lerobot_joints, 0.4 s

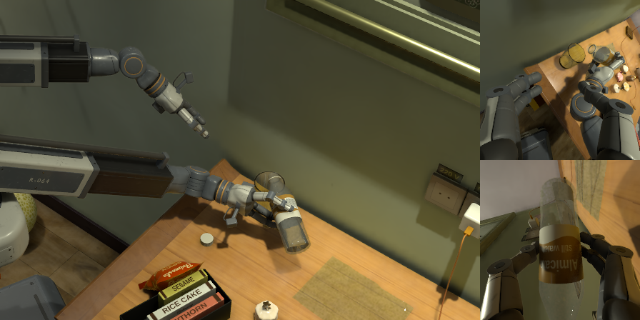R joints 2 60 194 -111 -55 -43, 732 -382 117, 61 -79 -3, 13 14 -98, 52, tips 0 -35 145, 12 35 147, -12 33 146. L joints -18 84 73 23 -43 90, 646 -98 204, 53 -46 -71, -25 -89 39, 56, tips 0 37 145, 12 -36 146, -12 -36 147. Torso joints 690. Camera -59 -1327 1537, 39 58 -71, 86 -51 6
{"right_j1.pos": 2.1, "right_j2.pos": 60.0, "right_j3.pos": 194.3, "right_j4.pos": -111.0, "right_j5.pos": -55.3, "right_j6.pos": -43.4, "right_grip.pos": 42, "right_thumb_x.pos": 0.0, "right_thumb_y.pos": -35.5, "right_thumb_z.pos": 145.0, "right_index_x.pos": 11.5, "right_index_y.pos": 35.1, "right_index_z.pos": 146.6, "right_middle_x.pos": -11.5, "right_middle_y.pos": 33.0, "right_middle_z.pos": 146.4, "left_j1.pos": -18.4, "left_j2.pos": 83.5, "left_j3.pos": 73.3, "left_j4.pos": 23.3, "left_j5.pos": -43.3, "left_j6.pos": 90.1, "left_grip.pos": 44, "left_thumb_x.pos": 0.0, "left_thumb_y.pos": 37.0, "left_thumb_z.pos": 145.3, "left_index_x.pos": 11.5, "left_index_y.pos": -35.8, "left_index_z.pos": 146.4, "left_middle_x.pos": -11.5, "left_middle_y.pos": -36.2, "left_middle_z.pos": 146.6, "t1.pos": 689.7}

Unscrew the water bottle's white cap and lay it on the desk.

{"right_j1.pos": 1.9, "right_j2.pos": 59.1, "right_j3.pos": 201.5, "right_j4.pos": -115.3, "right_j5.pos": -58.8, "right_j6.pos": -45.9, "right_grip.pos": 30, "right_thumb_x.pos": 0.0, "right_thumb_y.pos": -22.9, "right_thumb_z.pos": 142.2, "right_index_x.pos": 11.5, "right_index_y.pos": 24.6, "right_index_z.pos": 145.3, "right_middle_x.pos": -11.5, "right_middle_y.pos": 22.6, "right_middle_z.pos": 144.5, "left_j1.pos": -18.4, "left_j2.pos": 83.5, "left_j3.pos": 73.3, "left_j4.pos": 23.3, "left_j5.pos": -43.3, "left_j6.pos": 90.1, "left_grip.pos": 45, "left_thumb_x.pos": 0.0, "left_thumb_y.pos": 37.5, "left_thumb_z.pos": 145.3, "left_index_x.pos": 11.5, "left_index_y.pos": -35.6, "left_index_z.pos": 146.4, "left_middle_x.pos": -11.5, "left_middle_y.pos": -36.4, "left_middle_z.pos": 146.5, "t1.pos": 689.8}
